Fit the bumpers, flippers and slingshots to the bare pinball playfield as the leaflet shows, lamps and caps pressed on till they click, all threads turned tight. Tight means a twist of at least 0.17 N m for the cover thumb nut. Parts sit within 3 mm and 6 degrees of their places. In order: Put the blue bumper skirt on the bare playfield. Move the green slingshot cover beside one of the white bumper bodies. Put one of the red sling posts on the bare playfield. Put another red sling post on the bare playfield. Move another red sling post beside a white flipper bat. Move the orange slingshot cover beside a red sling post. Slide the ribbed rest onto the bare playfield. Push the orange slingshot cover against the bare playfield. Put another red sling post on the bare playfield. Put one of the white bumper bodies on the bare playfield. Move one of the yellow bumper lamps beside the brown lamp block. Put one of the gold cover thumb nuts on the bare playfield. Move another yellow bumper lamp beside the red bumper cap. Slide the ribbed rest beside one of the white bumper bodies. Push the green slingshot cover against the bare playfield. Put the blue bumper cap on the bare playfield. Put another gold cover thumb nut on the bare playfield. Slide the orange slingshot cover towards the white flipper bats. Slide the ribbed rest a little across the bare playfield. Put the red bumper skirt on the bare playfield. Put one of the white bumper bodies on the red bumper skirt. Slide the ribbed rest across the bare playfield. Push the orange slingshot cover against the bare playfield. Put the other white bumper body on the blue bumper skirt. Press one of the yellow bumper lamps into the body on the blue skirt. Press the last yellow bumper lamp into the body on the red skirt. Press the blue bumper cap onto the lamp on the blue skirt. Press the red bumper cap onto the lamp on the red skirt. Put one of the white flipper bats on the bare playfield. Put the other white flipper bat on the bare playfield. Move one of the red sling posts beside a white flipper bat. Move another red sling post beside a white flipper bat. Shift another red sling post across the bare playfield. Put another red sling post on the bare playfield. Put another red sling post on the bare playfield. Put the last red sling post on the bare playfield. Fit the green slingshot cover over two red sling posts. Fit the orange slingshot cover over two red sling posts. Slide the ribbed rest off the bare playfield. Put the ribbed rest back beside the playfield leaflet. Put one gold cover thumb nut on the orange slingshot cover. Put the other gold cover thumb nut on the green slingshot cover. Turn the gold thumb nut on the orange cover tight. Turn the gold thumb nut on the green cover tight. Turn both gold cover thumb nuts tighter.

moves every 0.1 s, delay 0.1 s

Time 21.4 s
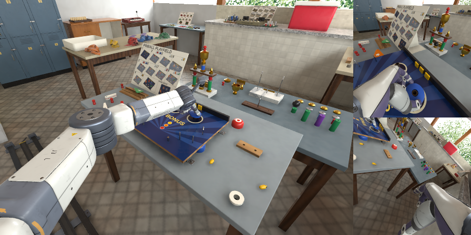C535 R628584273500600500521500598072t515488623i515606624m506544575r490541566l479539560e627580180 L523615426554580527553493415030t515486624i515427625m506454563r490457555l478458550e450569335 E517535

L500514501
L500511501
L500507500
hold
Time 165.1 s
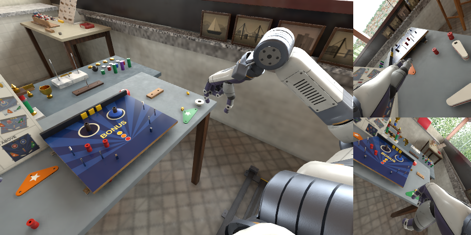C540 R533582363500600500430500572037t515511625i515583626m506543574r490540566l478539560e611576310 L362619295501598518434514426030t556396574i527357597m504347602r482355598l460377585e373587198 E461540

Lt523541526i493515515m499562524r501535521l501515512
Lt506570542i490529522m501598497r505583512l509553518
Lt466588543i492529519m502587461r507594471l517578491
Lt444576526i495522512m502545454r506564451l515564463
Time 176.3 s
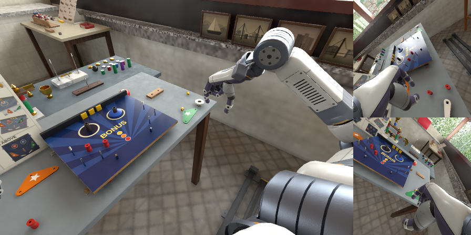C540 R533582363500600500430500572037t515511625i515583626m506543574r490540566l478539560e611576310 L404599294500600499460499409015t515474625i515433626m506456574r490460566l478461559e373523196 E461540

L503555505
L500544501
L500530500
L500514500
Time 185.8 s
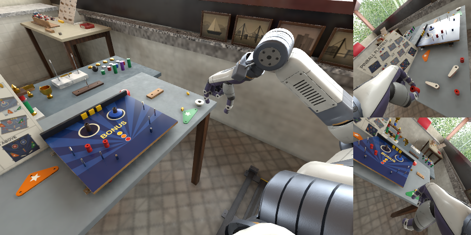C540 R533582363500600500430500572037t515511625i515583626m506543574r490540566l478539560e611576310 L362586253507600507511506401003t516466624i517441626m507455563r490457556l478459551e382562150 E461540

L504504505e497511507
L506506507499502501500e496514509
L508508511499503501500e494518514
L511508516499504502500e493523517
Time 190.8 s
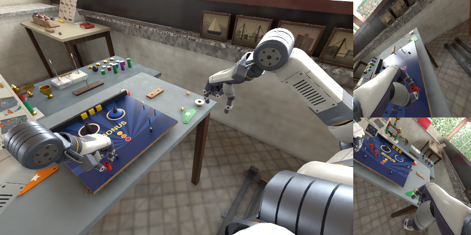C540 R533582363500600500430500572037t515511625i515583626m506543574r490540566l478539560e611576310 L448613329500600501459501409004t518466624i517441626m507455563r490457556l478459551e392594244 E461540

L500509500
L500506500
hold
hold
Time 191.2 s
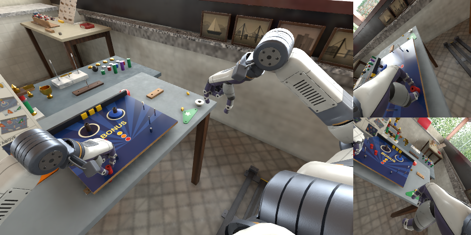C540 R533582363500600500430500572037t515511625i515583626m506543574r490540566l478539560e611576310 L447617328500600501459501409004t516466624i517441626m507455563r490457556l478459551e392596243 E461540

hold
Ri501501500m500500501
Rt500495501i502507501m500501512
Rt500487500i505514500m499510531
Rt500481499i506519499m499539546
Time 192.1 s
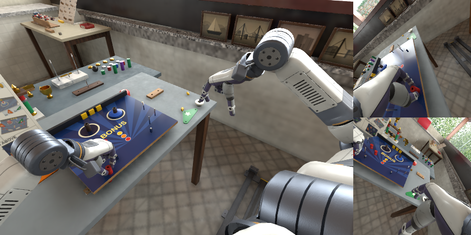C540 R533582363500600500430500572096t515489623i523605624m506600626r490540566l478539560e611576310 L447617328500600501459501409004t516466624i517441626m507455563r490457556l478459551e392596243 E461540

hold
hold
Lt501486496
R502498503
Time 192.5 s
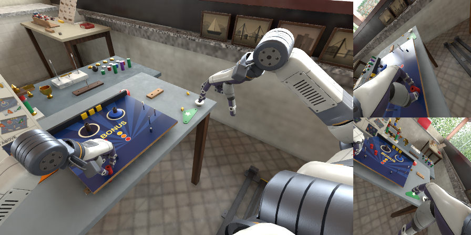C540 R533582363500600500430500572096t515488623i523605624m506606625r490540566l478539560e611576310 L447617328500600501459501409004t516466624i517441626m507455563r490457556l478459551e392596243 E461540

R505496507501501499500
R508492512503503498500e501490502
R511489517504504496500e501486504
R513485521505504496500e502482504
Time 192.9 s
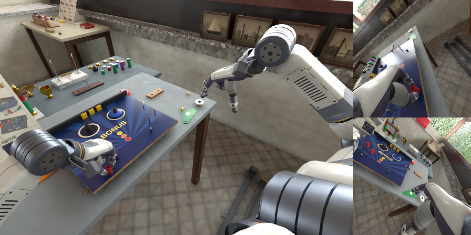C540 R537579368504600504433500574096t515488623i523605624m506606625r490540566l478539560e611573311 L447617328500600501459501409004t516466625i517441626m507455563r490457556l478459551e392596243 E461540

R514481525505504495500e502480506
R514478528506504495500e499477508
R513474531507504495500e496476511
R512471534508503495500e495475512 Lt502486495
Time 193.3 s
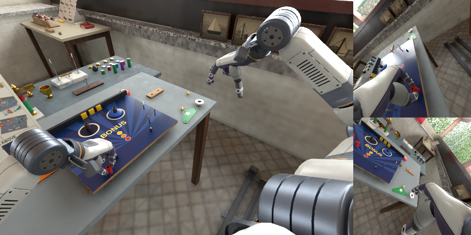C540 R542571378510599510437498577096t515488623i523605624m506606625r490540566l478539560e611565314 L447617328500600501459501409004t516466625i517441626m507455563r490457556l478459551e392596243 E461540

R509469535508503494500e492476516
R505468536508502495500e489475518
R500468536508502496500
R496469537508501496500
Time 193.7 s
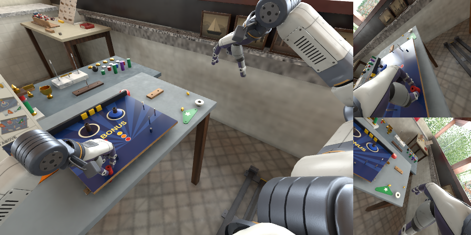C540 R545558394517596521439494579096t515488623i523605624m506606625r490540566l478539560e607556320 L447618328500600501459501409003t517466624i517441626m507455563r490457556l478459551e392596243 E461540

R491473536507500497500e480483523
R487478536505499499500e478487524
R484485536503498500500e476492524
R482493535502498501500e474499525
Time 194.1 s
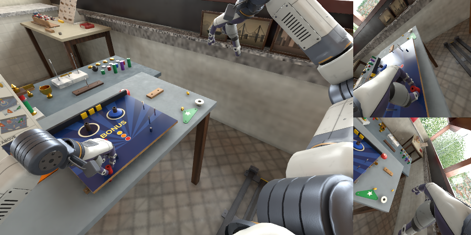C540 R540548409518595526437491577096t515488623i523605624m506606625r490540566l478539560e598549330 L447616328500600501459501409003t517466624i517441626m507455563r490457556l478459551e392596243 E461540

R482502533500499503500e471511525 Le500499499
R484511532498499504500e471517524
R486520531496499505500e472520520 Le500500500
R488526529495500505500e475520516 Le500500500
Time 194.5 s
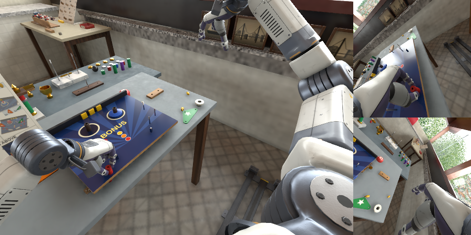C540 R534553421512597523437490577096t515488623i523605624m506606625r490540566l478539560e587554339 L447616328500600501459501409003t517466624i517441626m507455563r490457556l478459551e392596243 E461540

R490533525494500505500e476524513
R492538522493501505500e480524509
R495543519492501505500e481526507
R498544516492502504500e484523505
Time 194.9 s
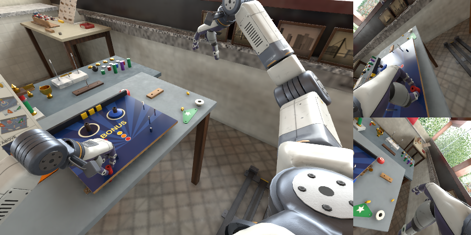C540 R531567428506599514438493578096t515488623i523605624m506606625r490540566l478539560e578563344 L447616328500600501459501409003t517466624i517441626m507455563r490457556l478459551e392596243 E461540

R500543511492502504500e487524502
R501540508493502503500e489521501
R502536505494501503500e491520500
R502530504495501502500e493515500
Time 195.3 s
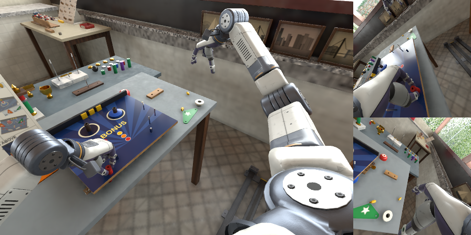C540 R531584432501600503440498580096t515488623i523605624m506606625r490540566l478539560e574572345 L447617328500600501459501409003t517466624i517441626m507455563r490457556l478459551e392596243 E461540

R502522502496501501500e496510499
R501514501497501501500e497506500
hold
hold
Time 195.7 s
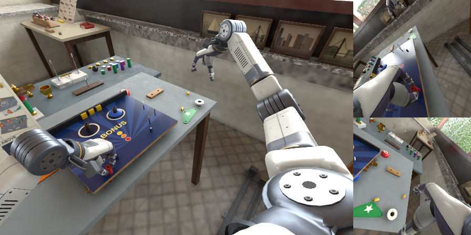C540 R532589432500600500441500581096t515488623i523605624m506606625r490540566l478539560e572575344 L447616328500600501459501409003t517466624i517441626m507455563r490457556l478459551e392596243 E461540

hold
R500500500
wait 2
R500506501t500506501i500496501m500496500 Lt501489496i501513495
R500514501501500500500t500516501i500484501m500488500 Lt500495499i500505498
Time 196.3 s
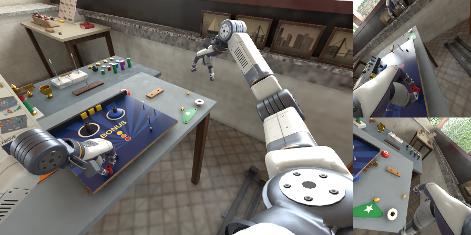C540 R532590432500600500441500581096t515490623i523605624m506606625r490540566l478539560e572575344 L447616328500600501459501409004t517466624i517441626m507455563r490457556l478459551e392596243 E461540

R500529501t500515501m500488500 Lt500501500i500499500
R500540500t500512500i500488500m500488500 L500499500t500502500i501497500
R500548500t500511500i500490500m500488500 L500492500t500504500i500495500
R500547500t500507500i500494500m500488500 L500483500t499507500i499492500m500501504r500502504l500500502
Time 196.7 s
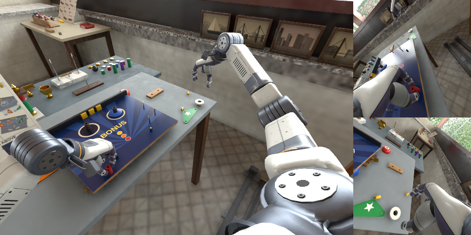C540 R532603432500600501441500581065t515507624i523587625m506590625r490540566l478539560e575581342 L447615328500600501459501409008t517469624i517438625m507455563r490457556l478459551e392595243 E461540

R500537500t500505500i500495500m500495500 L500467500i499494500m500501506r500501503l500501503
R500524500t500501500i501500500m501500500 L498455498t499503500i499497500m500500506r500502507l501502506
R500511500t500506500i500497500m500499500r500500499l500500499 L495446494m499500506r500500504l500501503
Rt500499500i500499500m500499500r499500500l501500500 L491445488m500500502r500500504
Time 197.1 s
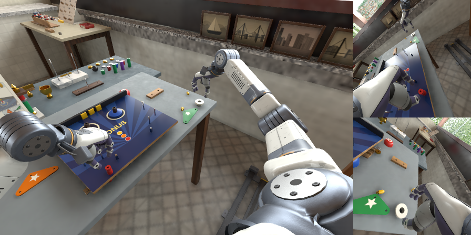C540 R532615432500600500441500581055t515513624i524582625m506584625r490540566l478539560e575585339 L447600327500600501459501409016t516474624i515432626m507456570r490459562l478460556e390588247 E461540

Rt500505500i500496500m500496500r500500499l501500499 L485448480m500500502r500500502l500500502
Rt500498500i501500500m500498500r500500501l501500500 L479455473499499500500m500500502r500500502
Ri500501500 L474465468499494500500
L472475466499488500500m500500502r500501501l500500502
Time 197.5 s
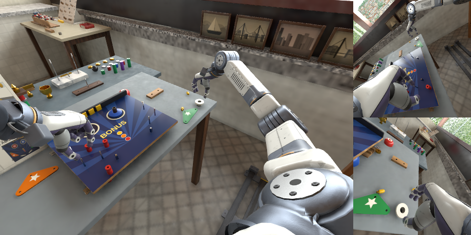C540 R532615432500600501441499581053t515513624i524581625m506581625r490540566l479539559e575585340 L438580317500600501464501407016t516474624i515432626m506456572r490458564l478460558e384579244 E461540

L469484461499484500500m500500502r500501501
L466490457500483500500r500501501l501500501
L464495455500484500500
L463498454499486500500l501501501
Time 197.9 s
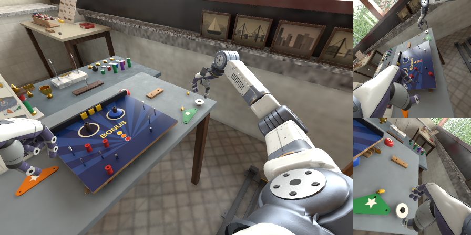C540 R532615432500600501441499581054t515512624i524582625m506581625r490540566l479539559e575585340 L424577300500600501485501401016t516474624i515432626m506456574r490460566l479460559e376577229 E461540

L463500454499487500500
L463500455499487500500
L463501454499487500500
L463500454499488500500e494493435
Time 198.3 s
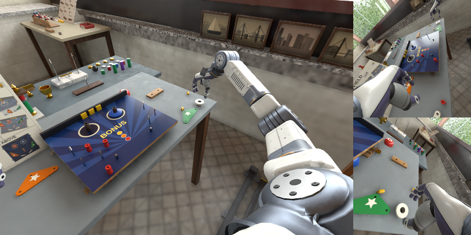C540 R532615432500600501441499581054t515512624i524582625m506581625r490540566l479539559e575585339 L410577282500600501502501400016t516474624i515432626m506456574r490460566l479461560e370577207 E461540

L463500454499488500500
L463500454499488500500
L464500454500488500500
L464500455500488500500
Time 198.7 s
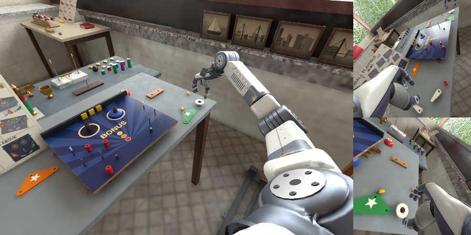C540 R532615432500600501441499581054t515512624i524582625m506581625r490540566l479539559e575585339 L397577267500600500517500401016t516474624i515432626m506456574r490460566l479461560e371573179 E461540

L467500458500488500500
L470500462499490500500
L473500466499491500500
L473500467499491500500e544426441
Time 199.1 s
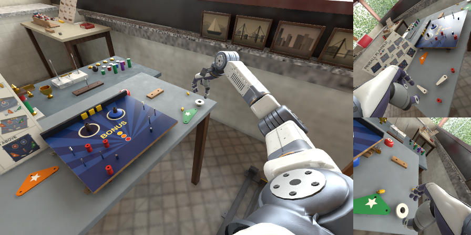C540 R532615432500600501441499581054t515512624i524582625m506581625r490540566l479539559e576585340 L384577252500600500531500405016t516474624i515432626m506456574r490460566l479461560e381556151 E461540

L473499466500490501500e548433453
L469499461501489500500e550449461
L466500457501488500500e547464470
L464502456500488500500e541474476
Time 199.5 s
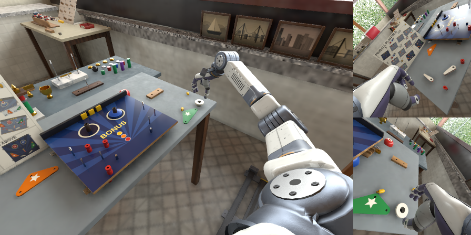C540 R532615432500600501441499581054t515512624i524582625m506581625r490540566l479539559e575585339 L371577235500600500546500411016t516474624i515432626m506456574r490460566l479461560e400534134 E461540

L467504459500489500500
L477509471500492500500
L488514485
L496513496
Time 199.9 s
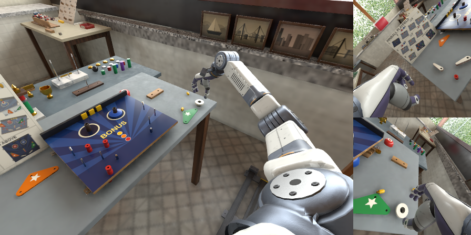C540 R532615432500600501441499581054t515512624i524582625m506581625r490540566l479539559e575585340 L362581225500600501554500416016t515474624i515432626m506456574r490460566l479461560e409529129 E461540

L499507500
L500502500
R500500500
hold
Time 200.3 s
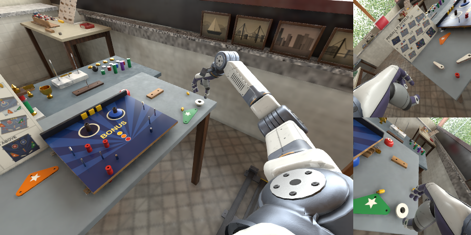C540 R532615432500600501441499581054t515512624i524582625m506581625r490540566l479539559e575585340 L362582225500600500554500416016t516474624i515432626m506456574r490460566l479461560e409529129 E461540

R500502500
R500508500
R500516500
R500526501499500500500
R500529501
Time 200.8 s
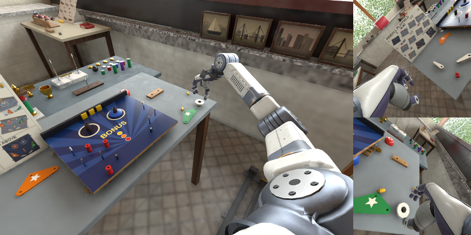C540 R532619432500600501441500581054t515512624i524582625m506581625r490540566l479539559e575587339 L362582225500600500554500416016t515474624i515432626m506456574r490460566l479461560e409529129 E461540

R500526501
R500517500
R501507500
hold
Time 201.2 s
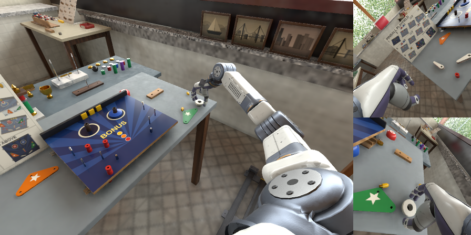C540 R532628433500600500441500581054t515512624i524582625m506581625r490540566l479539559e574590338 L362582225500600500554500416016t516474624i515432626m506456574r490460566l479461560e409529129 E461540

R500500500
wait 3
Rt500505500i500495500m500495500
hold
Rt500505500i500495500m500495500
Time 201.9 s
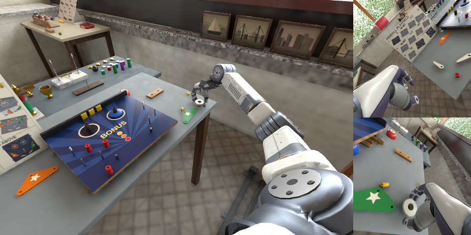C540 R532628433500600500441500581049t515515624i524579625m506579625r490540566l479539559e574590338 L362582225500600500554500416016t516474624i515432626m506456574r490460566l479461560e409529129 E461540

Rt500504500i500495500m500495500
Rt500504500i500495500m500495500
Rt500499500i500498500m500495500
Rt500503500m500499500r500500499
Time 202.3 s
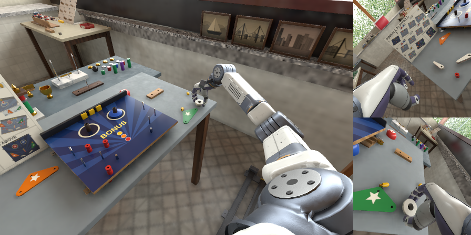C540 R532628433500600500441500581042t515516625i524574625m506573626r490540566l479539559e574590338 L362582225500600500554500416016t516474624i515432626m506456574r490460566l479461560e409529129 E461540

Rt501510499i500497500m500497499r500500498l500500499
Rt501516497i499494499m500496498r500500497l500500497
Rt501515497i499493499m500494498r500500497
Rt501515497i499490498m500491498r500500497l501500497
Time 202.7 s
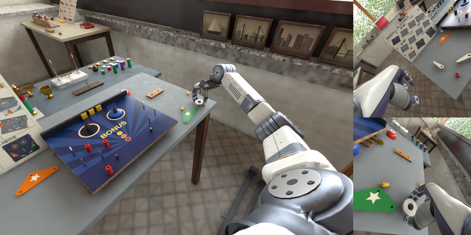C540 R532628433500600500441500581039t515520624i524574626m506573625r490540563l479539557e574590338 L362582225500600500554500416016t516474624i515432626m506456574r490460566l479461560e409529129 E461540

Rr500500497
Rr500500497l501501498
Rr500500497l500500498
hold
Ri499492498r500501497l500500498
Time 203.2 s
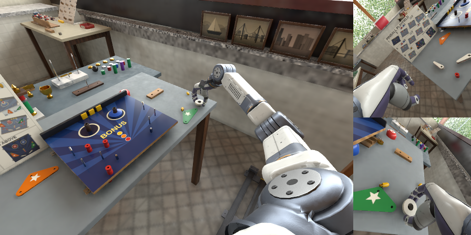C540 R532628433500600500441500581039t515519624i524573625m506572626r490540559l479540554e574590338 L362582225500600500554500416016t516474624i515432626m506456574r490460566l479461560e409529129 E461540

hold
R500498500
R500494500i499492499m500493498r499501499l500501499
R500488500
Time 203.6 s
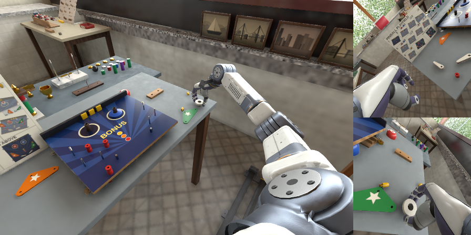C540 R532627433500600500441500581039t515519624i524573625m506572626r490541557l479540552e574589338 L362582225500600500554500416016t516474624i515432626m506456574r490460566l479461560e409529129 E461540

R499479499
R496466498r500501499l500501499
R491455495
R482452490
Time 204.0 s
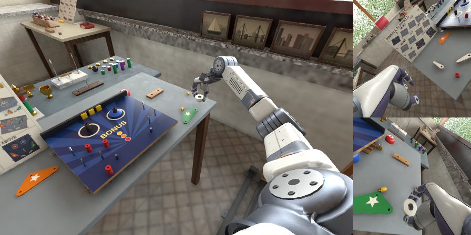C540 R529613431500600500441500581039t515519624i524573625m506572626r490542556l478542551e575586340 L362582225500600500554500416016t516474624i515432626m506456574r490460566l479461560e409529129 E461540

R473456484
R463466478
R456478475
R451490473
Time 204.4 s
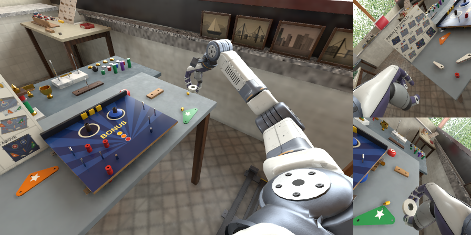C540 R517602424500600500441500581039t515519624i524573625m506572626r490542556l478542551e572584341 L362582225500600500554500416016t516474624i515432626m506456574r490460566l479461560e409529129 E461540

R450496472500500500500
R450500471
R450500471
R450500471
